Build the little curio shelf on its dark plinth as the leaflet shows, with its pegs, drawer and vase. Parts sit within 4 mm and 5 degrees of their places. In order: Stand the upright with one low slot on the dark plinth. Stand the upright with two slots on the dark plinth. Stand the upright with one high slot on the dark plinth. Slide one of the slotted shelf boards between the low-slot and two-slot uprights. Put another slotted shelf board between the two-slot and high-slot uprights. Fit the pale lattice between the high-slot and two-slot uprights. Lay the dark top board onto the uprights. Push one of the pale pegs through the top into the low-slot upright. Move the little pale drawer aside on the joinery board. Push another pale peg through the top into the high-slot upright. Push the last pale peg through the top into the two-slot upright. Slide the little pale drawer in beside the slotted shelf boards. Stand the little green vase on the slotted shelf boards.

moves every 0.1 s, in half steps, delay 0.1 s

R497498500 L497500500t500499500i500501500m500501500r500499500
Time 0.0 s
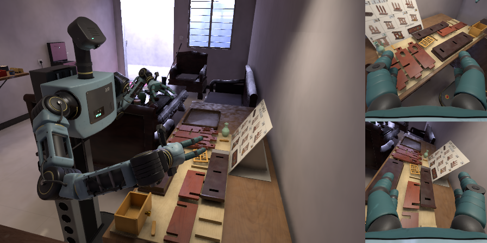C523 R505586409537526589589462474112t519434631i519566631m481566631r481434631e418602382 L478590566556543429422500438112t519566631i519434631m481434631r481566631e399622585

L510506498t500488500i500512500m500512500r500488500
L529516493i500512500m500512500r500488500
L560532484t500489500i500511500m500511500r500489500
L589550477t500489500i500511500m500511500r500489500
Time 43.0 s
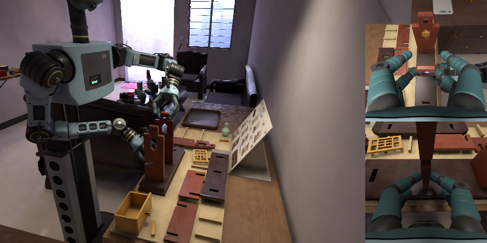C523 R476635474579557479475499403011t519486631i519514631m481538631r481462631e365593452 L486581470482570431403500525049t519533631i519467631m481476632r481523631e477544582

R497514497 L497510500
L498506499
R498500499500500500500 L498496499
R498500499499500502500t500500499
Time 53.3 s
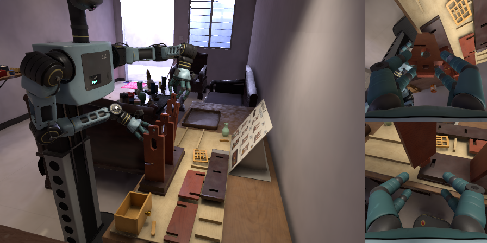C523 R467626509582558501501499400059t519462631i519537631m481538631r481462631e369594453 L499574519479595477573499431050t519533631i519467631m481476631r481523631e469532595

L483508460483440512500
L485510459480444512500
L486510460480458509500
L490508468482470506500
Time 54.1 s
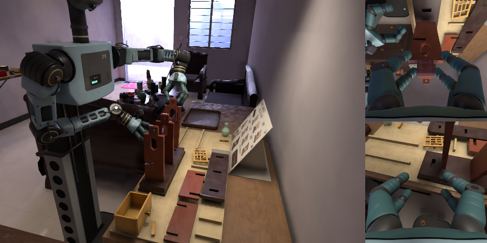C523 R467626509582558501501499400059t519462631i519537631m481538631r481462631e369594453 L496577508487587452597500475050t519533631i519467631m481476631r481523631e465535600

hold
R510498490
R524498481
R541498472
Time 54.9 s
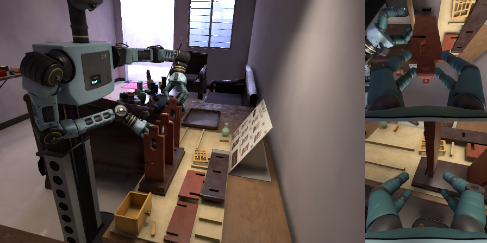C523 R476626504582558501501499400059t519462631i519537631m481538631r481462631e374596452 L496577507487587452597500475050t519533631i519467631m481476631r481523631e465535600

R537498486e542508490
R522500492e526506493
Re514502496
hold
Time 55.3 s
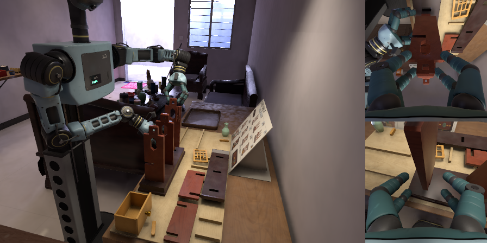C523 R483626501582558501501499400059t519462631i519537631m481538631r481462631e381598450 L496577507487587452597500475050t519533631i519467631m481476631r481523631e465535600

L496496499500498500500
hold
R497498497
L498498499
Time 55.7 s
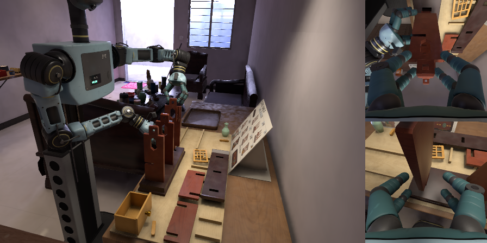C523 R483626501582558501501499400059t519462631i519537631m481538631r481462631e381598450 L496577507487587452597500475050t519533631i519467631m481476631r481523631e464534600

Rt500516500i500488501
Rt500519500i500489501
Rt500519500i500489501
Rt500512500i500489500
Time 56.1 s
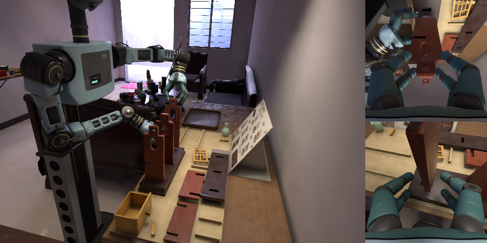C523 R483626501582558501501499400040t519474632i519530632m481538631r481462631e381598450 L496577507488587452597500475050t519533631i519467631m481476631r481523631e464534600

Ri500489500
Rt500504500i500489499
hold
hold
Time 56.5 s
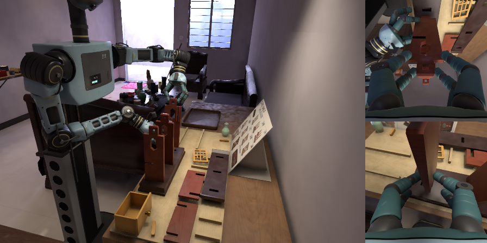C523 R483626501582558501501499400016t519486632i519518632m481538631r481462631e381598450 L496577508488587452597500475050t519533631i519467631m481476631r481523631e464534600

hold
hold
R499500502503500500500
R501502506504500498500 L497500497504500498500
R502504507507500498500 L497500497505500497500
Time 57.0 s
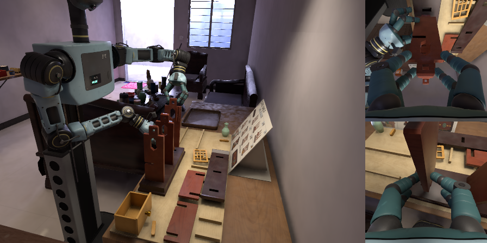C523 R484626502582558501501500400012t519487632i519515631m481538631r481462631e381598450 L496577508488587452597500476050t519533631i519467631m481476631r481523631e464534600

R501504508507500498500 L498500496507500498500
R502504510507500498500 L498500496507500498500
R502504510507500498500e514504496 L497500497507500498500
R502506507507500498500e515504491 L497504497505500497500
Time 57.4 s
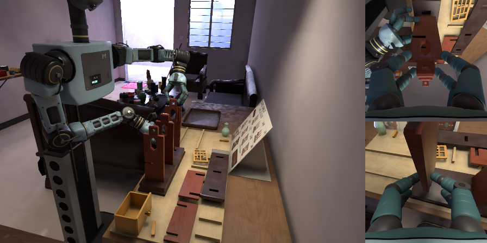C523 R484627503582557503501504400012t519487632i519515631m481538631r481462631e382598450 L496578507489589455597500475050t519533631i519467631m481476631r481523631e466534599

R501510506e512504492 L497506497504500498500
R499512502 L497510497
R499512502501500498500 L497510497503500500500
R497512500 L497512500
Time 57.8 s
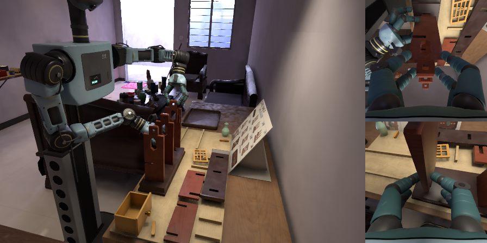C523 R485628504583556505501506400012t519487632i519515631m481538631r481462631e383598449 L496579507489590458597500475050t519533631i519467631m481476631r481523631e466535598

R497514500 L498512499
R498514499 L498512499
R498514499 L497512497
R498512499 L496512499
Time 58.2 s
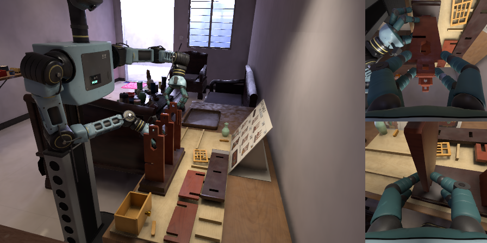C523 R485631505583556505501506400012t519487632i519515631m481538631r481462631e384598449 L496582507490590458597500475050t519533631i519467631m481476631r481523631e467535598

R497512497 L496512499
R497512497 L496512499
R497512497 L497510497
L498506499
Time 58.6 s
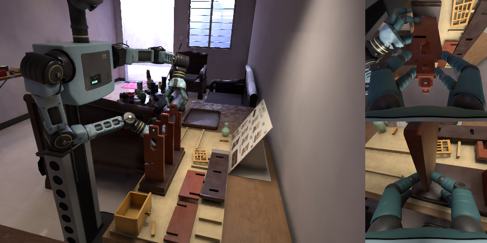C523 R485633505583556505501506400012t519487632i519515631m481538631r481462631e384598449 L496584507489590458597500475050t519533631i519467631m481476631r481523631e466536598

hold
Rt500499499
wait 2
Rt500492500i500508500m500488500r500512500 Lm500513496r500486496
Rt500477500i500523500m500500501r500500499 Lm500506499r500494499
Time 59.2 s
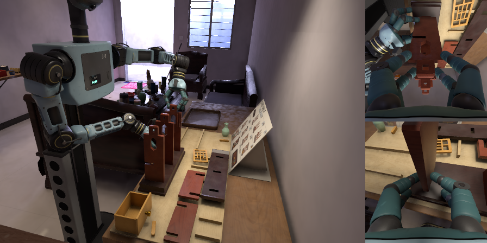C523 R485634504583556505501506400013t519486631i519515631m481538631r481462631e384598449 L496584507490590458597500475050t519533631i519467631m481476631r481523631e466536598

Rt500466500i500534500m500514500r500486500 Lt500501500i500499500m500499500r500501500
Rt500469500i500533500m500522500r500478500 Lt500502500i500498500m500498500r500502500
Lt500499500i500501500m500498500
Ri500511499 L497500497t500499500i500501500
